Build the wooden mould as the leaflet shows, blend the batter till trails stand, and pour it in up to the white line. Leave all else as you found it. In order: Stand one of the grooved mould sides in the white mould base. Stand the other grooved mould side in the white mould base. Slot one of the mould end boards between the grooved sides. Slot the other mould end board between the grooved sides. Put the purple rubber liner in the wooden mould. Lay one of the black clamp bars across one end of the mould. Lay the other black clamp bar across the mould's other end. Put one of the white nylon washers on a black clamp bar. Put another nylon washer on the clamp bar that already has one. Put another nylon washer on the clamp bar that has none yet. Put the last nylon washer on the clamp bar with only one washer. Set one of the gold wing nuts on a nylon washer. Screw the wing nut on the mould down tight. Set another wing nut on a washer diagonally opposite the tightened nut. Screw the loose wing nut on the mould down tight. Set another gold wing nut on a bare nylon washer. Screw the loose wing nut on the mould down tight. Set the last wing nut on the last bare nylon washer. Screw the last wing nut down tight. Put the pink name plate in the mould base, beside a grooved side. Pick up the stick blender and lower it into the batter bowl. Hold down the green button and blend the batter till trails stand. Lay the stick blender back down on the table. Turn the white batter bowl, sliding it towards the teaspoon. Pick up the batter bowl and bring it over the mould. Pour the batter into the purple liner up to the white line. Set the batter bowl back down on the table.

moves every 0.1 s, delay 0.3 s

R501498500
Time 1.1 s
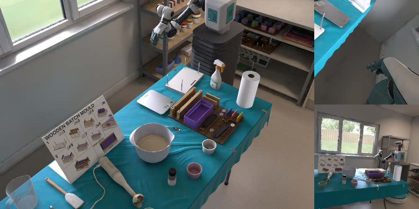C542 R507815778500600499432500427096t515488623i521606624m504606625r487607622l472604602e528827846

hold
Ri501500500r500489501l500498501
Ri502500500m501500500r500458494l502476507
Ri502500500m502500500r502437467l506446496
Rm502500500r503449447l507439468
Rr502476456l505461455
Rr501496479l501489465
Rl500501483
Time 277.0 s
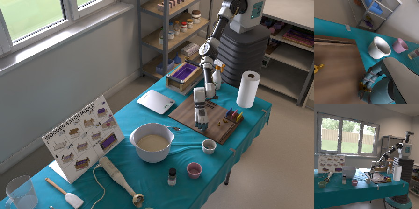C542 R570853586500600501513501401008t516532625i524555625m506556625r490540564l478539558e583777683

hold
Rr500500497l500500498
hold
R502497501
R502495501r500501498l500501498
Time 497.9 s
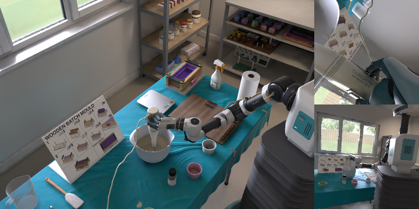C542 R494786543437500577423499437046t515514624i523575625m506577625r490543556l478542551e610793560

hold
hold
hold
hold
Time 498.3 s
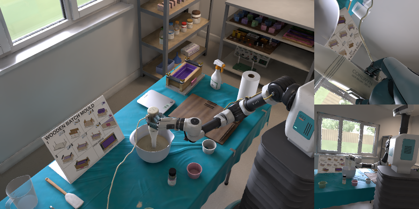C542 R494786543437500577423500437046t515514624i523575625m506577625r490543556l478542551e610793560

hold
hold
hold
hold
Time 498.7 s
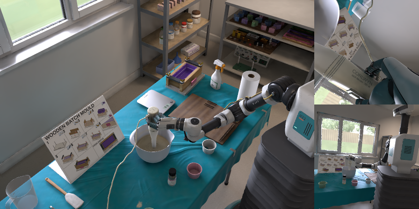C542 R494786543437500577423500437046t515514624i523575625m506577625r490543556l478542551e610793560

hold
hold
hold
hold
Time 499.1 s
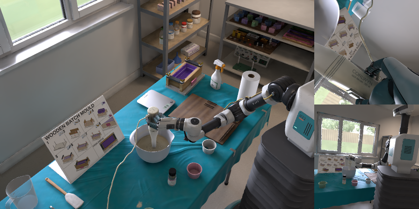C542 R494786543437500577423500437046t515514624i523575625m506577625r490543556l478542551e610793560

hold
hold
hold
hold
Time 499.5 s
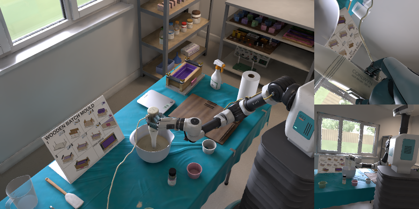C542 R494786543437500577423500437046t515514624i523575625m506577625r490543556l478542551e610793560

hold
hold
hold
hold
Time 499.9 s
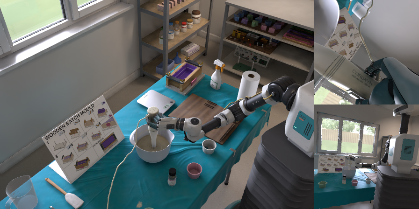C542 R494786543437500577423500437046t515514624i523575625m506577625r490543556l478542551e610793560

hold
hold
hold
hold
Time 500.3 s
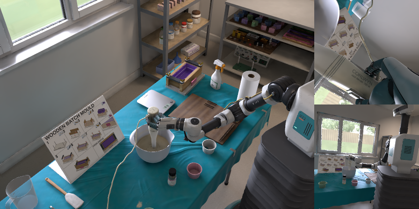C542 R494786543437500577423500437046t515514624i523575625m506577625r490543556l478542551e610793560

hold
hold
hold
hold
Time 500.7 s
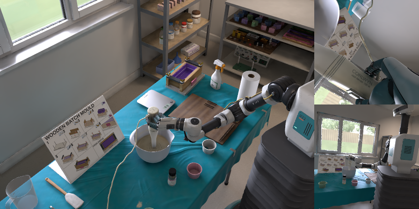C542 R494786543437500577423500437046t515514624i523575625m506577625r490543556l478542551e610793560

hold
hold
hold
hold
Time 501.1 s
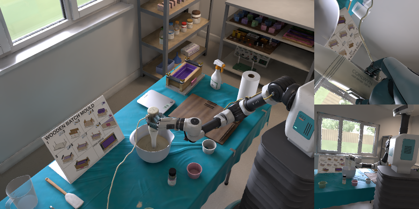C542 R494786543437500577423500437046t515514624i523575625m506577625r490543556l478542551e610793560

hold
hold
hold
hold
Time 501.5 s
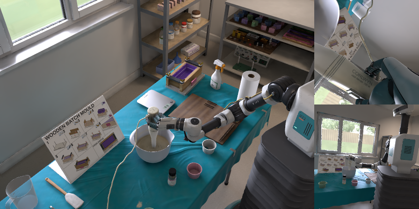C542 R494786543437500577423500437046t515514624i523575625m506577625r490543556l478542551e610793560

hold
hold
hold
hold
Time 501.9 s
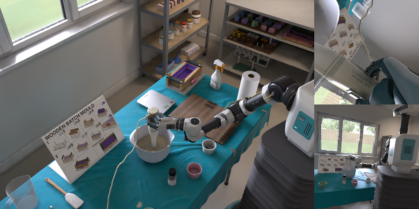C542 R494786543437500577423500437046t515514624i523575625m506577625r490543556l478542551e610793560

hold
hold
hold
hold
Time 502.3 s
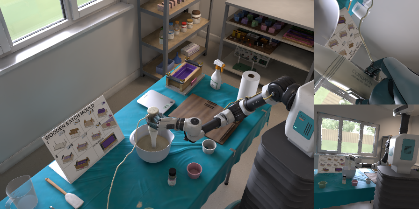C542 R494786543437500577423500437046t515514624i523575625m506577625r490543556l478542551e610793560

hold
hold
hold
hold
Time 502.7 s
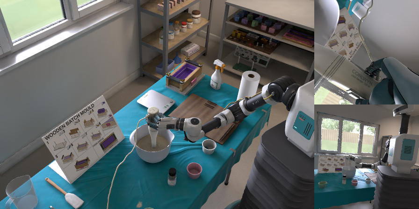C542 R494786543437500577423500437046t515514624i523575625m506577625r490543556l478542551e610793560

hold
hold
Rt501524496m500488498
hold
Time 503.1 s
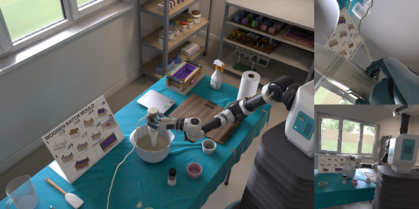C542 R494786543437500577423500437046t515514624i523575625m506577625r490543556l478542551e610793560

hold
hold
hold
hold
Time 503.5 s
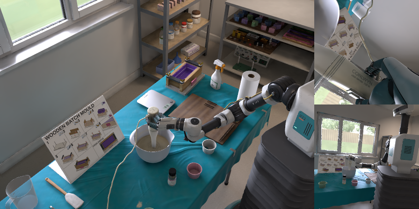C542 R494786543437500577423499437046t515514624i523575625m507577625r490543556l478542551e610793560

hold
hold
hold
hold
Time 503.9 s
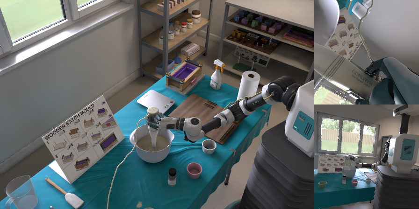C542 R494786543437500577423499437046t515514624i524575625m507577626r490543556l478542551e610793560

hold
hold
hold
hold
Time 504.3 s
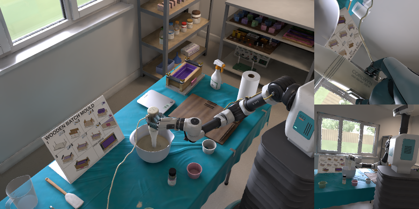C542 R494786543437500577423499437046t515514624i524575625m507577626r490543556l478542551e610793560

hold
hold
hold
hold
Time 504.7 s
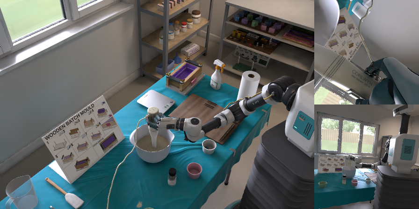C542 R494786543437500577423499437046t515514624i524575625m507577626r490543556l478542551e610793560

hold
hold
hold
hold
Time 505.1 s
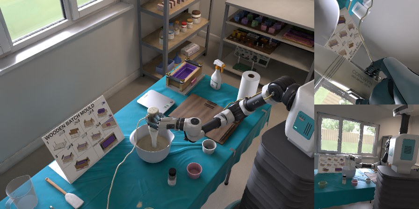C542 R494786543437500577423499437046t515514624i524575625m507577626r490543556l478542551e610793560

hold
hold
hold
hold
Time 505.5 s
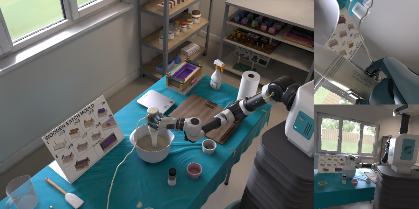C542 R494786543437500577423500437046t515514624i524575625m507577626r490543556l478542551e610793560

hold
hold
Rt503524495
hold
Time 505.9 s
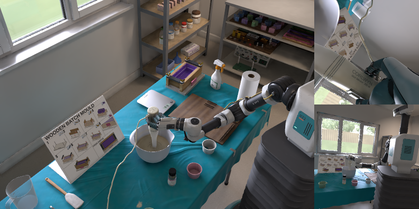C542 R494786543437500577423500437046t515514624i524575625m507577626r490543556l478542551e610793560

hold
hold
hold
hold
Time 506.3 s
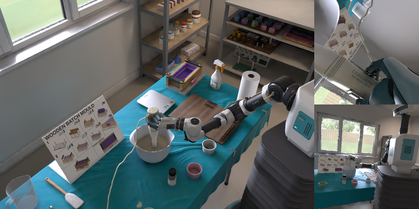C542 R494786543437500577423500437046t515514624i524575625m507577626r490543556l478542551e610793560

hold
hold
hold
hold
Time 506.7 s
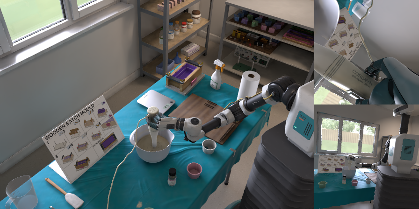C542 R494786543437500577423500437046t515514624i524575625m507577626r490543556l478542551e610793560

hold
hold
hold
hold
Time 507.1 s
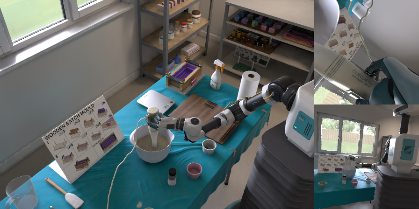C542 R494786543437500577423500437046t515514624i524575625m507577626r490543556l478542551e610793560

hold
hold
hold
hold
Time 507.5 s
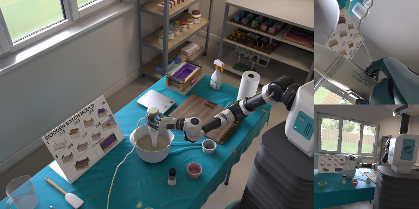C542 R494786543437500577423500437046t515514624i524575625m507577626r490543556l478542551e610793560

hold
hold
hold
hold
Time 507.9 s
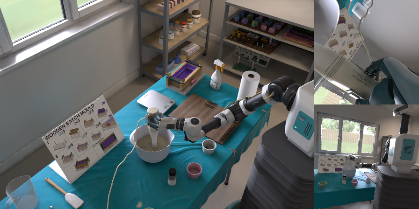C542 R494786543437500577423500437046t515514624i524575625m507577626r490543556l478542551e610793560

hold
hold
hold
hold
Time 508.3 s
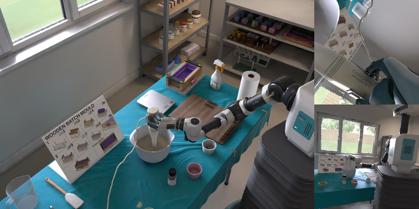C542 R494786543437500577423500437046t515514624i524575625m507577626r490543556l478542551e610793560

hold
hold
hold
hold
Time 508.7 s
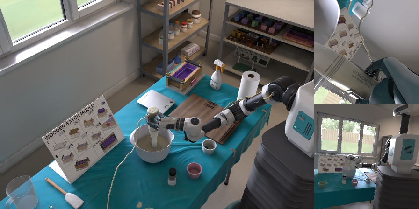C542 R494786543437500577423500437046t515514624i524575625m507577626r490543556l478542551e610793560

hold
hold
hold
Rm499487496
